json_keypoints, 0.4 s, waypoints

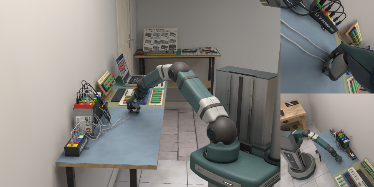R -98 -722 0, -24 -2 -97, 9 -100 0, 0, tips 18 39 105, 19 54 107, 7 44 66. Base. Camera 1084 701 681, -63 -72 -29, -75 66 -2
{"arm": {"points": [-69.4, -719.4, 116.0, -99.1, -711.8, -0.4, -97.2, -731.7, -0.5], "thumb": [18.0, 38.8, 105.3], "index": [18.9, 53.8, 107.4], "middle": [6.8, 43.7, 66.0]}, "base": [0.0, 0.0, 0.000]}

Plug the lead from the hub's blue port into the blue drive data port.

{"arm": {"points": [-62.2, -709.9, 164.2, -85.9, -705.4, 46.2, -85.2, -725.3, 47.0], "thumb": [18.0, 42.3, 104.2], "index": [19.4, 48.5, 105.5], "middle": [6.8, 44.7, 63.1]}}
